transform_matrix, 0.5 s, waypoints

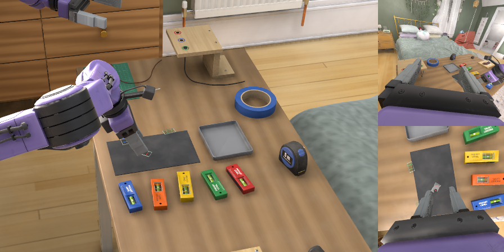R 505 -22 54, 42 0 -91, 0 -100 0, 42. L 497 282 241, 85 -52 -10, -53 -85 -5, 94. Camera 282 -1146 1038, 23 74 -63, 96 -27 4
right matrix: 0.910 0.003 0.415 0.505 0.005 -1.000 -0.003 -0.022 0.415 0.005 -0.910 0.054; gripper: 0.042
left matrix: 0.061 -0.526 0.848 0.497 -0.092 -0.849 -0.520 0.282 0.994 -0.047 -0.100 0.241; gripper: 0.094

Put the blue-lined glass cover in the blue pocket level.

right matrix: 0.909 0.116 0.401 0.489 0.107 -0.993 0.046 0.049 0.403 0.001 -0.915 0.034
left matrix: 0.060 -0.527 0.848 0.497 -0.092 -0.849 -0.521 0.282 0.994 -0.047 -0.100 0.241
